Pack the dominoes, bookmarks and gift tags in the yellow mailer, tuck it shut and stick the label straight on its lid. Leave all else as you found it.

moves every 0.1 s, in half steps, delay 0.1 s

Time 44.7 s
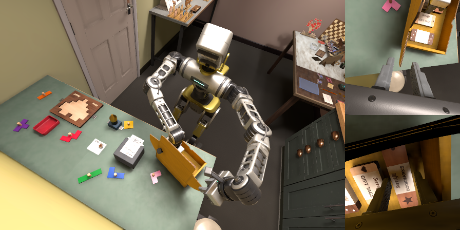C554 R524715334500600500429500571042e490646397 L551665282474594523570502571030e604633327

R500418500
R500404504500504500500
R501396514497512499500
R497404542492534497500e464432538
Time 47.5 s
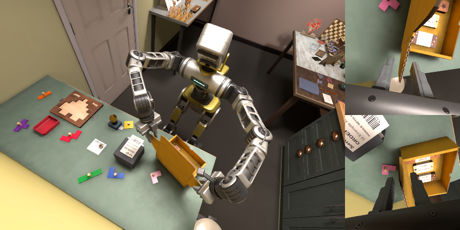C554 R497677335524594475571501571015e467628419 L548677285475594524571501570024e608639326

hold
R499502498500502500500
R500502500500508500500 L500500500500494500500
R503502503500516500500 L503500503500486500500
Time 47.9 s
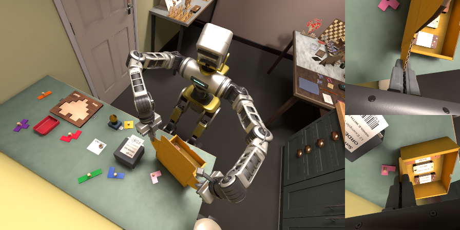C554 R497677335524594475571501571002e467628419 L548677286475594524571501571002e608639326

R507502506500528500500 L505502507500472500500
R511502506500542500500 L509502512500458500500
R516502509500556500500e510460515 L509502516500444500500e568494507
R521502509500564500500 L507502519500436500500e567490512
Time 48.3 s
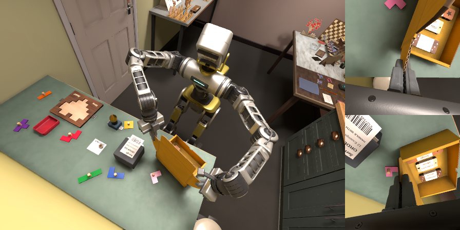C554 R499677336518594471583501555002e467625421 L549677287471594518555501583002e616639326

R522502506500568500500 L506502521500432500500
R523502504500570500500 L503502523502430499500
R523502499500570500500 L501500523502430499500
R523502497502570499500 L499500524502432499500
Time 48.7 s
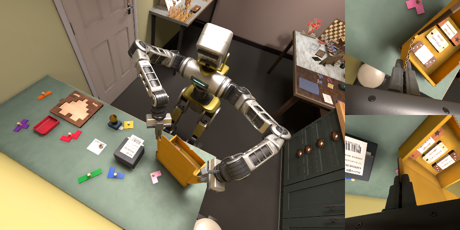C554 R504677338502594465600501509002e473615422 L550677291465594502509501600002e630638328

R524502495500568500500 L494500524502432499500
R523502493500568500500 L492502523500432500500
R523504493494566502500 L493504525498434505500
R526506494490562506500e579472477 L495506526493440509500e514488507
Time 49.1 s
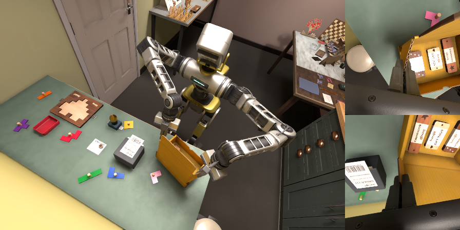C554 R509677337485593467591500459002e485608417 L550677296467593485459501591002e634636330

R529512501482552514500 L502512527486448519500
R530518510473540519500e578476490 L509518527481460527500
R528524517467524526500e561488491 L515524526474476532500
R523526519468512528500e549498487 L518526523472488533500
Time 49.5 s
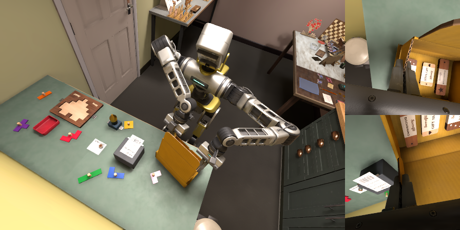C554 R514679338463586464569499427002e502602414 L550680302464586463427500569002e641637333

R520526518472506526500e543506483 L516526519475494529500
R515524516477504522500e535514480 L514522514477498524500
R510518509483502516500e522516480 L510516509485500517500
R507510506491502510500e509512486 L507510506491500510500
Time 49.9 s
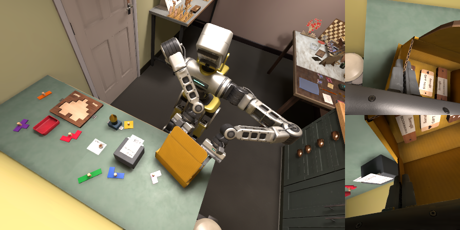C554 R518685341445566449565496424002e511602411 L553685307449566445424496565002e653645338

hold
R500502500
R499502498500500500500
hold
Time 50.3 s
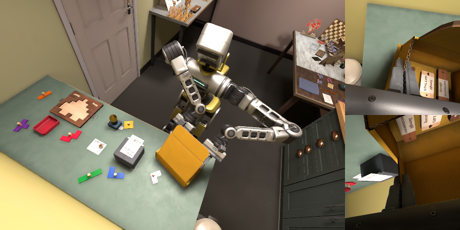C554 R519686342442562446565495424002e512604409 L554686307447562442424496565002e656647340

hold
R500500500
hold
hold
hold
R500500500500500500518
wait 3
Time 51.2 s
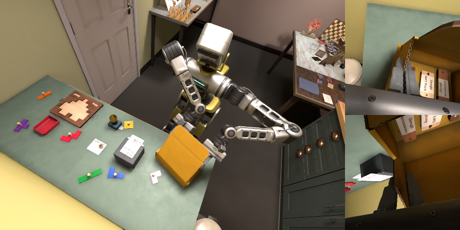C554 R519686342443562446565495424020e512604409 L554686307447562442424496565002e656647340

hold
R512490508e494500502
R524476523500500500510e486498503
R533464534500500494500e481486516 L500502500
R535458540499500486500
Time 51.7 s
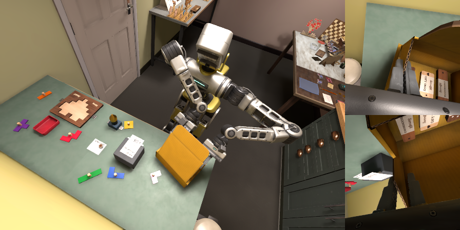C554 R522683344443562446565495424029e511604409 L554686307446562443425495566002e656647340

R519468538496502469500
R499484530495502450500
R486494525493500438500
R485494521492500436500
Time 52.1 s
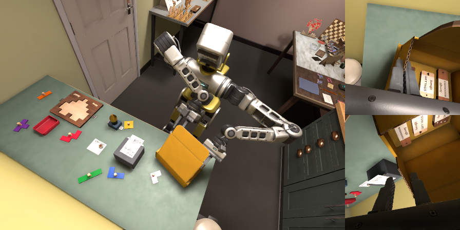C554 R526677352457572445562479424030e499599417 L554686307446562442424495565002e656647340

R488492520493500438500
R490492517494500438500e392540565
R490490513494500438500
R490486508493502438500
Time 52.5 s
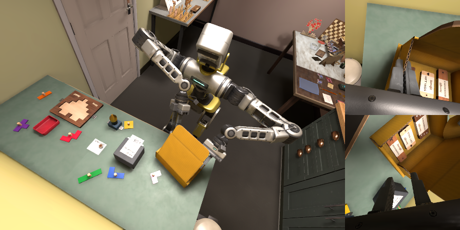C554 R523675356494580440544448427030e474606431 L554686307446562442424495565002e656647340

R494484502493502438500
R495482498493500438500
R496480491493500438500
R497480488493500438500e462568539
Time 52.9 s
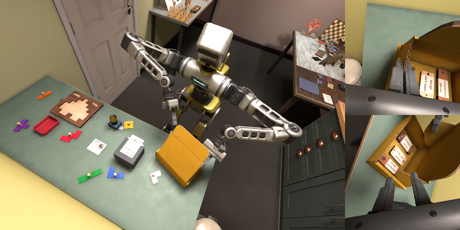C554 R522672357529571435515430430030e457620444 L554686307446562442424495565002e656647340

R499478486493500438500
R498476484493500438500
R495474483493500438500
R493474483493500438500
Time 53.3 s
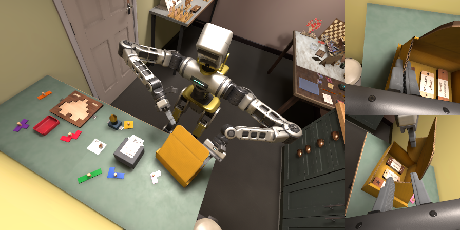C554 R521667354556546432481427434030e449636451 L554686307446562442424495565002e656647340

R493474483493500438500
R494474481493500438500
R507480474493500451500
R523488465496500467500
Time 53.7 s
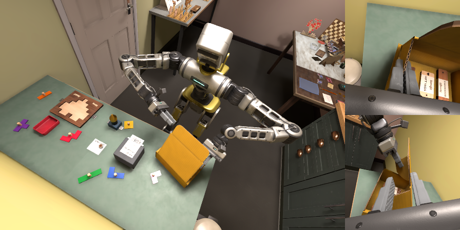C554 R520661350570513430449440439030e448661452 L554686307447562442424495565002e656647340

R533492463497500482500
R532498468500500494470
R522500480
hold
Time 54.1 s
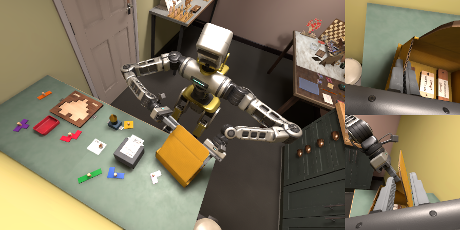C554 R525659343571500429440447440012e451669444 L554686307447562442424496565002e656647340

hold
hold
hold
L500500500500500500500
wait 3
L500500500500500500518
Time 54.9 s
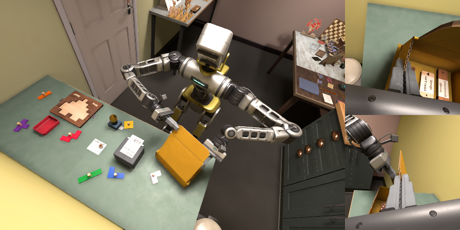C554 R526659342571500429440447440002e451668443 L554686307447562442424495565002e656647340

hold
hold
hold
L503498503
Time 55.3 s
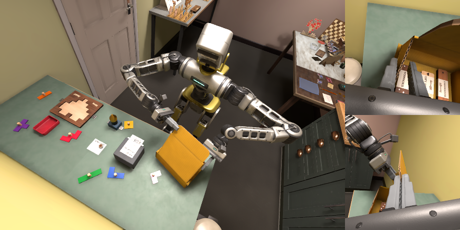C554 R526659342571500429440447440002e451668443 L554686307447562442424495565020e656647340

L513484516
L526468528500502500500
R503502501 L538452530504510499500
L543446522509520496500
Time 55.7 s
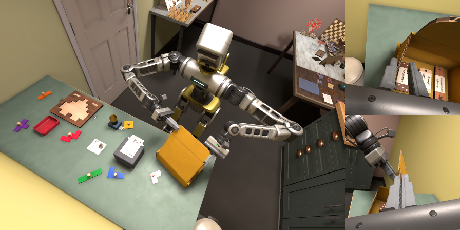C554 R526659342571500430440447440002e451668443 L558681311446562443425495566020e659648342

L536450499517534495500
L526456474522546496500
R503506503498500501500 L523456461526554496500
R507508506495500504500 L524452462526558496500
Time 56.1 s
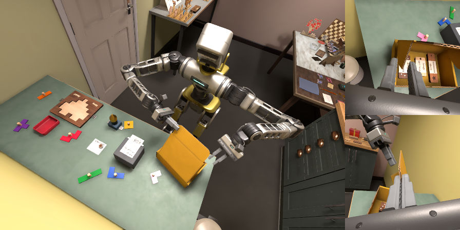C554 R526659342571500429440447440002e451668443 L566671309436570468445487583020e667651350

R513516512490500508500 L515456473526560496500
R518522519487500512500 L503464481526560496500
R522528522486500514500 L484478493526560496500e426452445
R522530522484500515500 L466488507526560496540e410458441
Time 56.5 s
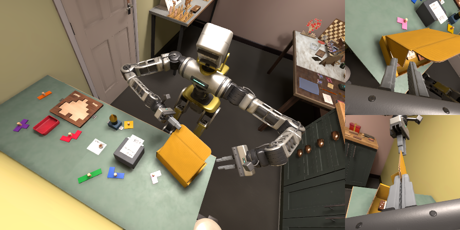C554 R530662345570500429444438445002e451669444 L568662304434574512484470594020e659645343

R521532520484498515500 L443504525526556494540e400470445
R518532519486498514500 L421524540526554494540
R515528516489498511500 L408532550524552495540
R510522509492500507500 L403536554524550495538
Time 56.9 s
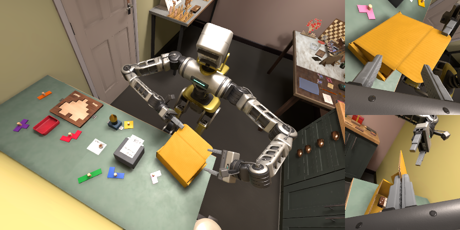C554 R534668350571500429452426453001e451671446 L555664310451570552522452585086e637638331

R506514504496500506500 L405536553524548495500
L409534552522548496500
L422532548518540497500
L441530545514528499500
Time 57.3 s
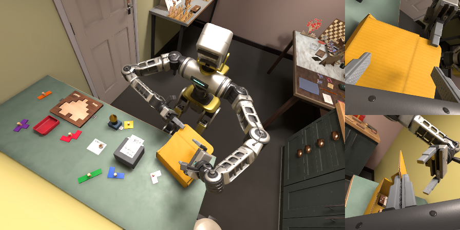C554 R535670351571499429454423455001e451672446 L535671322477560576547438563109e607641325

L461530543508516499500
L476530542504510499500e486506503
L487528538
L492524533
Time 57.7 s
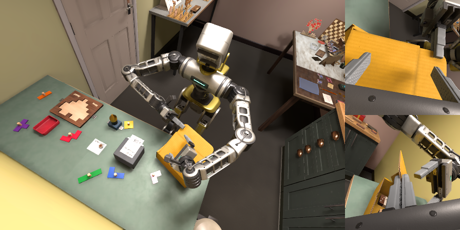C554 R535670351571499429454423455001e451672446 L527678332488556582553434553109e594646326

R500506500496500506500 L498516522
R501510502490500513500 L499506509
R503516503475500525500 L500502500496500501500
R504520505464500538500 L501504502491504504500
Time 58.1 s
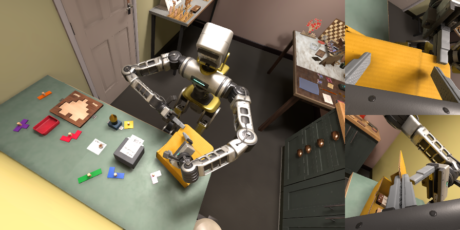C554 R536671351571499429460418460001e451672446 L527680336487556582553434554109e597646326

R504526505454500546500 L501504502489506504500
R503528503449500550500 L503504503486506503500
R500528500448502553500 L503504503484504504500
R499526498446502554500 L503506503484504504500
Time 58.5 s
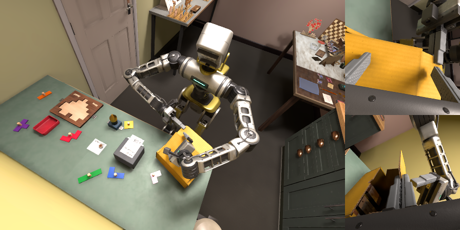C554 R537676353571500430491401491002e453680448 L527681336489563576557441557109e598645326

R497528497445500552500 L504508505483506505500
R493526494445500552500 L504510505477508507500
R492524490445502552500 L505512507471508507500
R489522489447502551500 L505514507464508508500
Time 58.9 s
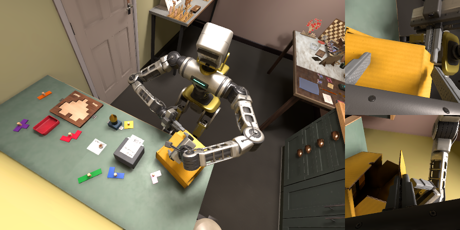C554 R536682352571500430529409529002e459692451 L528683337488574566563454563109e601642326

R487520488449502550500 L505516507464508508500
R487518488450500548500 L506514504470506506500
R489514489462500539500 L503508503482504503500
R493508492475502525500
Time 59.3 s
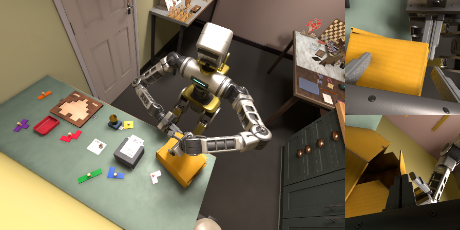C554 R534686349571500430556440557001e465700452 L529686338487587547568474568109e607637326

R496504495486502514500 L497506497492502501500e499492503
L493510494486502501486
L494506496488502503500
hold
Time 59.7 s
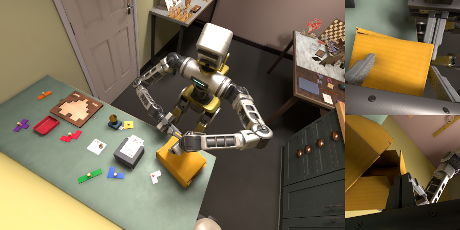C554 R533687349571500429561450561001e466702452 L528687337487591540569480569095e607636326

hold
R501500502500500500510 L500500500500500500500
R501498504500500500509
R492500512 L500502500
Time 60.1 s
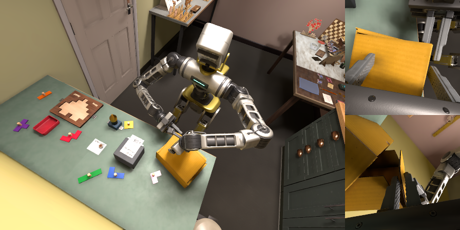C554 R533686349571500430561450562011e466702452 L528687337486591539570481569095e607635326

R483500522
R469500536
R458498540501500502500
R451502522504500509500
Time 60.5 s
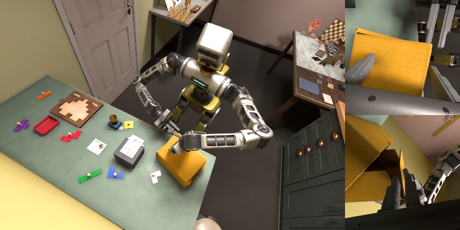C554 R528686355571500429561450561010e465702458 L528687337486591539570481569095e607635326

R448506493506500521500
R434514458513500538500
R417520432519502553500
R405520419520502561500
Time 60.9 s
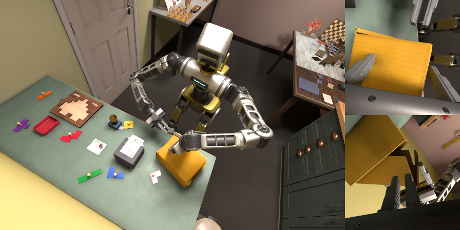C554 R515688351569520430571459558010e459694459 L528687337486591539570481569095e607635326

R406520417521502563490
R422524408519502559500
R447530399518502555500
R491536396514502542500
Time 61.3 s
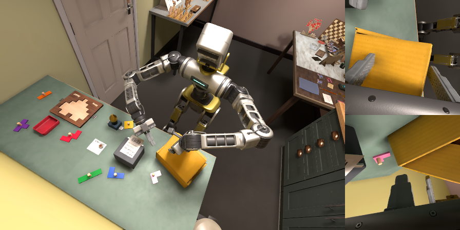C554 R497693332551557435584486553000e455679440 L528687337486591539570481569095e607635326

R530538402509500529500
R549536429505490517500
R549528461503480512500
R543518494500472504500
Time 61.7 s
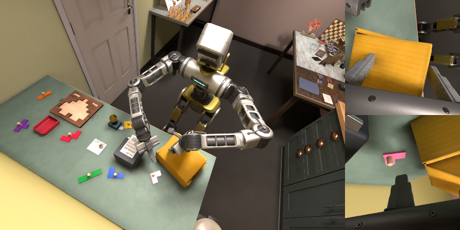C554 R502700315541570442583499556000e466672418 L528687337486591539570481569095e607635326

R539512512498466501500
R534510521500466500500
R529508519500470500500
R517506510499482498500 L497504499498500501500
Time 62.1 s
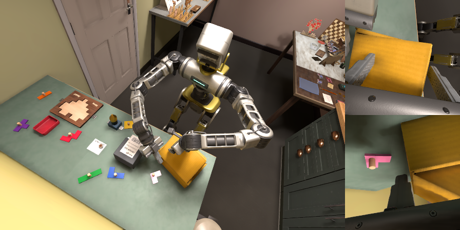C554 R510703317552571453567500574000e470673414 L528687337486591539570481569095e607635326

L497506497495500504495
L497512497492500507500
L497514497489500511493
L499516498486498514500
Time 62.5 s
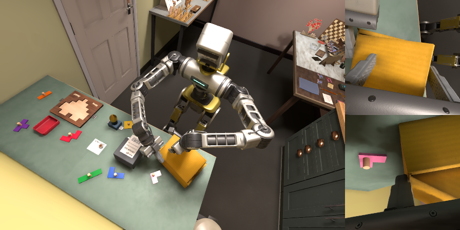C554 R511703318555570455563500578000e471674413 L527688337483592535570486570084e608635326

L503520501484500515500
L503522501483500517500
L503522501481500518500
L503522501481500518500e534500504
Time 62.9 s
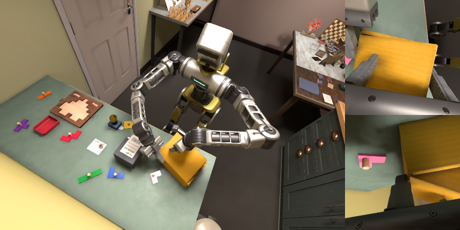C554 R511703318555570455563500578000e471674413 L528692338472593525571502571084e615636326

L503522501484500515500
L503516503495500504500
L507510506508500493505
L508510510513500488500
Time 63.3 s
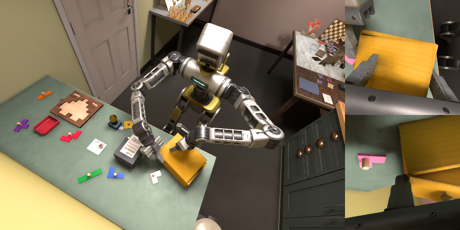C554 R511703318555570455563500578000e471674413 L529695338465592518570512570086e620636327

R498498501 L508514510513500488507
R484486504 L511518511512500487500
R467470509 L507518508509500490504
R452456521497502499500 L507522508504500494500
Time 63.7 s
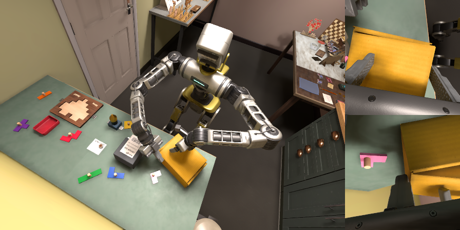C554 R509701319555570456563500578000e470673414 L530696340471593525571503571101e618637326

R449448535494504496500 L507522506
R462456556488510487500 L504522505
R480468568486514482500 L503520503504500494500
R492478561488512486500 L503518503
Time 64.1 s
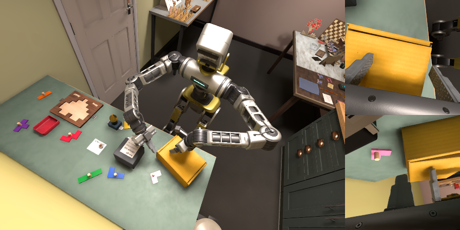C554 R500692328557564448567501574000e462672423 L531699340472593525571503571101e618638326

R496484543491508488500 L503514503
R500492522
L503512503505500496500
hold
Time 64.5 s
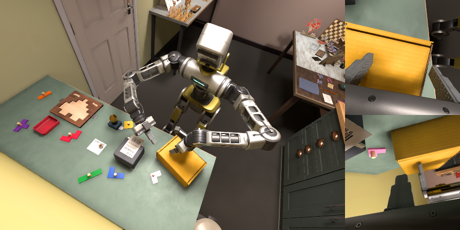C554 R500689336558557442571500570000e456676436 L531700340472593525571502571101e618639326

hold
R494502507496502512540 L503488501
R488502513491506527540 L506466498
R481502523485508543540 L513444484505500502500
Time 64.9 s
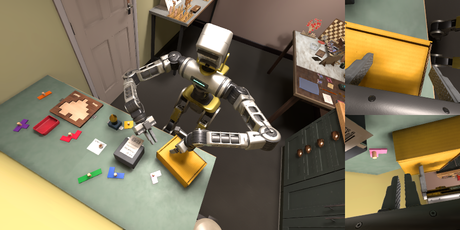C554 R499689337553560440571506570025e455676437 L531698340473593526571501571101e618639326

R475500529484510556517 L525438466510500509460
R468500534483512565500 L538442444515500516460e553504509
R467498537485512571500 L548450427518500519460
R467498541488512574500 L554454420520502522468
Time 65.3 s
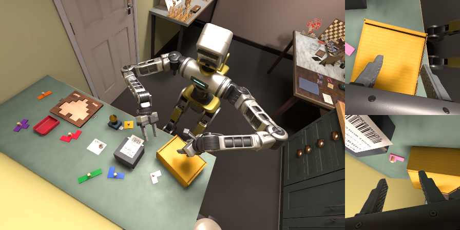C554 R493689344520568430566544561056e451670444 L537686331466588533570501571061e625638327

R465494542491514575500 L554456420520502524500
R466494539493514568500 L548458427517500521500
R470492533496512560500 L542464438513500516500
R478494526499508546500 L533472452512500513500
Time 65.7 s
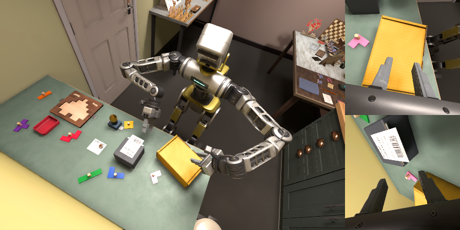C554 R487688353478563426540575553056e450665446 L548676315452576545571503571035e634642329

R487496516499506530500 L523482465507500508500
R493498509500504515500 L510492483503500503500
hold
hold
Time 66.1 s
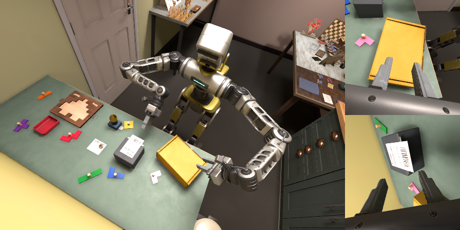C554 R484687356463557427526582551056e450664443 L552673308449571549571503571035e634644329

hold
R488510492 L500500500
R477520481
R471526475
R470528473
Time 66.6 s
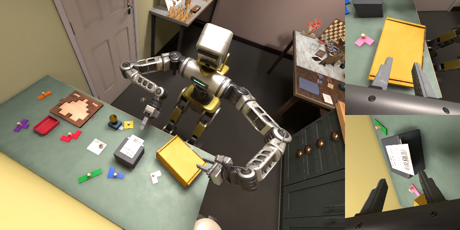C554 R482689354463557427526582551056e450665444 L552673309449571549571503571035e634643329

R474528472
R480526471
R487520473
R491516478
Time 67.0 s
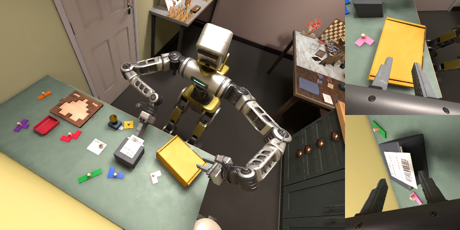C554 R476695348463557427526582551056e450667444 L552673309449571549571503571035e634643329

R493510488
hold
R500500500
R500500500501498502460
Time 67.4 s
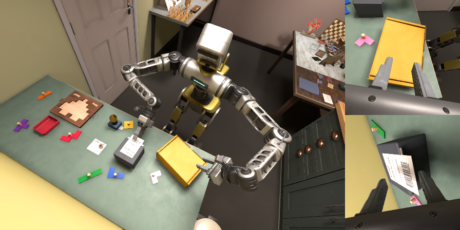C554 R474697345463557427526582551056e451668443 L552673309449571549571503571035e634643329

R500500500501498502460
R500500500500500500460
R500500500500500500477
R500500500500500500500
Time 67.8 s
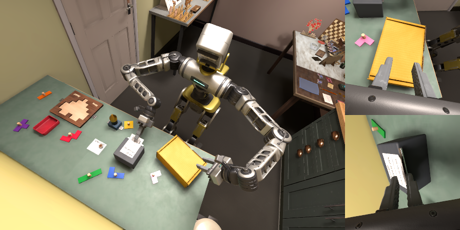C554 R474697345464557427525582552014e451668443 L552673309449571549571503571035e634643329

hold
hold
R500500500
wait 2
R501482502
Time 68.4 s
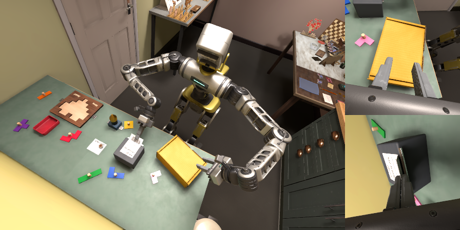C554 R474697345464557427525582552000e451668443 L552673309449571549571503571035e634643329

R502464506
R506452510
R507446512
R510436520
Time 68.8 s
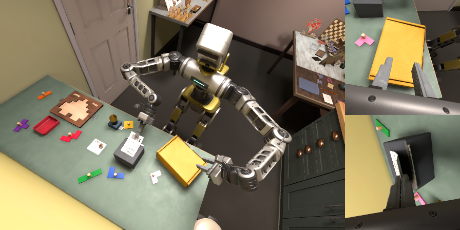C554 R475691346464557427525582551000e450665443 L552673309449571549571503571035e634643329

R517426526500498500500
R540428519504484499500e496458500
R564442503506466500500e500458494 Le500496500
R591464474509444501500
